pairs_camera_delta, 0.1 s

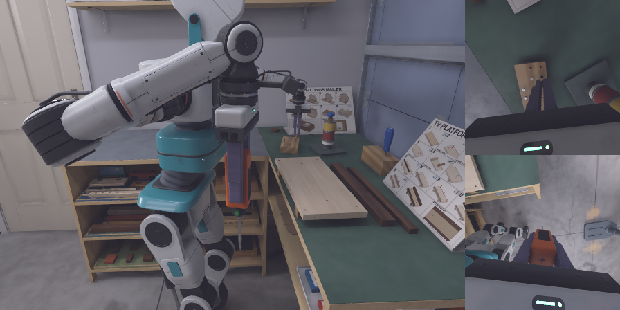R 13 65 548, 1 93 36, -26 35 -90, 42. L 352 -119 1586, 2 93 37, 97 7 -21, 6. Base. Camera 542, -2 -93 -36

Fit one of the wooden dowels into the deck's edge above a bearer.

R: position x=+0 y=-1 z=+0 grip=-10 | L: position x=-7 y=-1 z=-42 rotation rx=-0.4 ry=-0.1 rz=+0.3 grip=-6 | base forward=+0 left=+0 turn_left=+0.0
